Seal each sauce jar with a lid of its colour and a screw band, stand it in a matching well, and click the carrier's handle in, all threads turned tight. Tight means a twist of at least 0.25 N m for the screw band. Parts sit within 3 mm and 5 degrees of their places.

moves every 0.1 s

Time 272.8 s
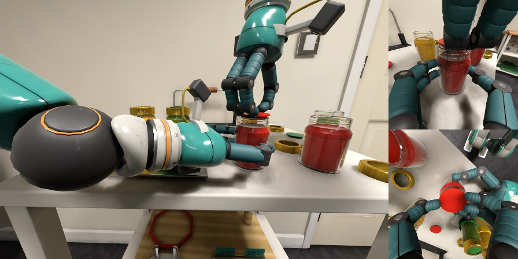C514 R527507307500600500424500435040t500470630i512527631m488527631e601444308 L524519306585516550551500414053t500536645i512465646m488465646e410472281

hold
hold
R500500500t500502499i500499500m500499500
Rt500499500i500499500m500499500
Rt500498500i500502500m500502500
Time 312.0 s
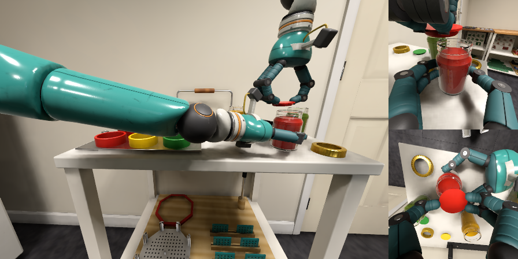C514 R556504330500600500401500483042t500469630i512528630m488528630e618446292 L555520327593516534534500406053t500536646i512465647m488465647e433490284

R507503490
R507504490
R505504494
R502505498
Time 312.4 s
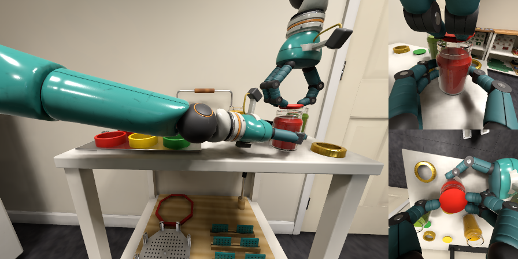C514 R558505327500600500401500484042t500469630i512528630m488528630e620445288 L555520327593516534534500406053t500536646i512465647m488465647e433490284

R501506499
R500506500
R500505500
R500504500
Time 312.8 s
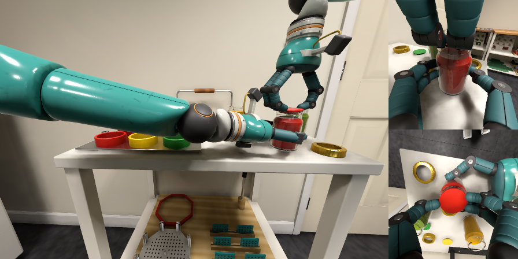C514 R558508327500600500401500484042t500469630i512528630m488528630e621446288 L555520327593516534534500406053t500536646i512465647m488465647e433490284

hold
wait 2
Rt500503499i500498500m500498500
Rt500501500i500499500m500499500
Rt500499501i500501500m500501500
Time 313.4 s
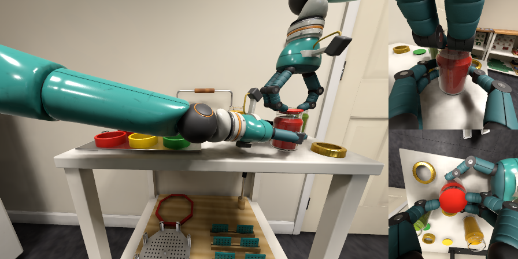C514 R558508327500600500401500484042t500468630i512528630m488527630e621446288 L555520327593516534534500406053t500536646i512465647m488465647e433490284

Rt500499502i500502500m500502500 Lt500490498m500507499
Rt500497505i500504501m500504501
Rt500497506i500505503m500505503
Rt500495507i500508508m500508508
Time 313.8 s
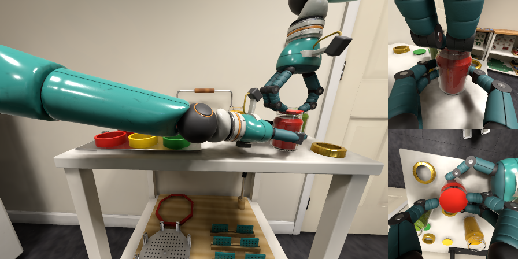C514 R558508327500600500401500484047t500465635i512529630m488529630e621446288 L555520327593516534534500406053t500535645i512465647m488465647e433490285

Rt500496503i500510510m500510510
Rm500508508
Rt500499499i500503503m500503503
hold
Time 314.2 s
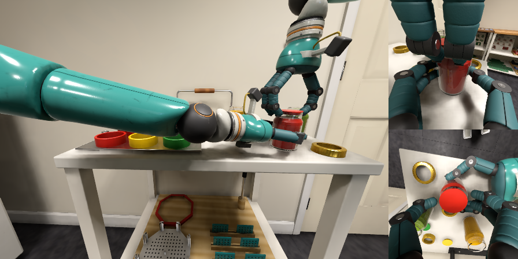C514 R558508327500600500401500484061t500462638i512539639m488539640e621446288 L555520327593516534534500406053t500535645i512465647m488465647e433490284

Ri500499499m500499499
Rm500499499
hold
hold
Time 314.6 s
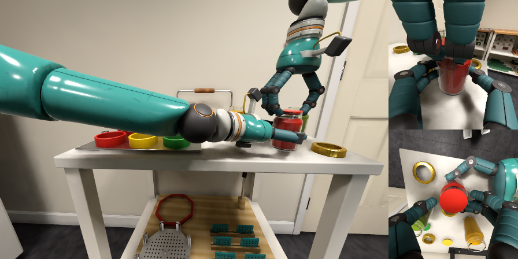C514 R558508327501600500401500484060t500461638i512538639m488538639e621446288 L555520327593516534534500406053t500535645i512465647m488465647e433490284

R501490500500498501500t500497504i500503504m500503504 Lt500480495i500516497m500516497
R505480499500495501500 Lt500465487i500528493m500528493
R517479495500483500500 Lt500456479i500536488m500536488
R529486491501470500500t500499501 Lt500456479
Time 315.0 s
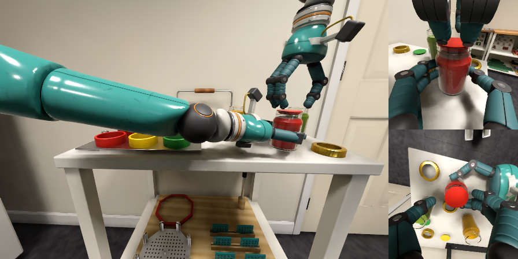C514 R562502326500600500404500472066t500458641i512541642m488541642e623444284 L555520327593516534534500406051t500534645i512466647m488466647e433490284

R535496489501463500500 Li500536487m500537487
R536506489500462500500e515497464 Lt500458481i500536488
R530517490500468500500e511501471 Lm500536488
R521525493500477500500
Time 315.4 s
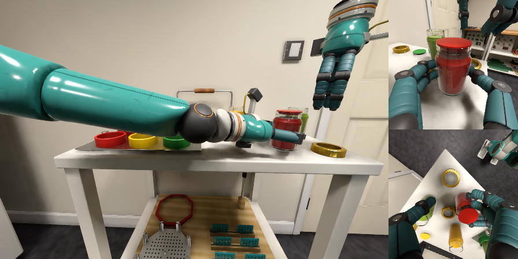C514 R576504321499600500430500428066t500458641i512541643m488541643e629443270 L555520327593516534534500406050t500533645i512465647m488466647e433490284

R512530497500487499500
R505529499500494499500 Lt500459481i500535488
R501518499
hold
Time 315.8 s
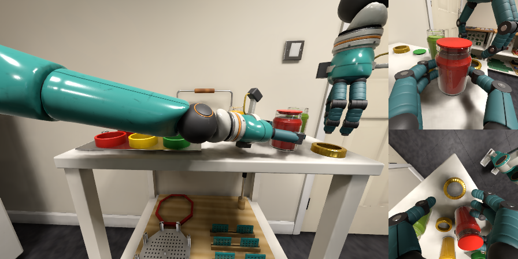C514 R579515320500600500440500420066t500458641i512541643m488541643e629443268 L555520327593516534534500406050t500533645i512465647m488466647e433490284

R500501500
hold
hold
hold
R499509499
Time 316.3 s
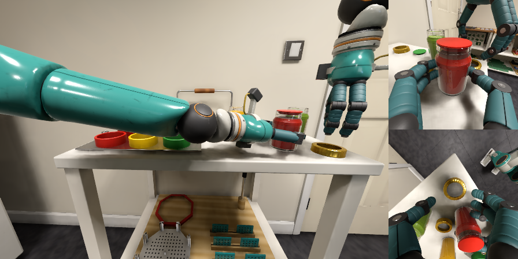C514 R579515320500600500440500420066t500458641i512541643m488541643e629443268 L555520327593516534534500406050t500533644i512465647m488465647e433490284

R499519497
R499522496
R499519498
R499516499
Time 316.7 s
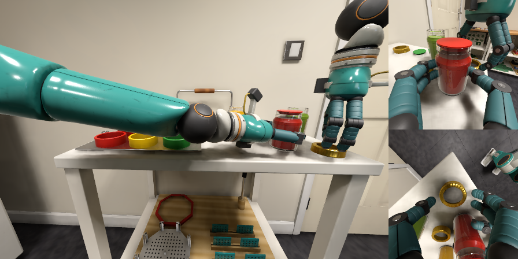C514 R579523319500600500440500420066t500458641i512541643m488541643e629443269 L555520327593516534534500406050t500533644i512465647m488465647e433490284

R500513499
R500507499
hold
hold
hold
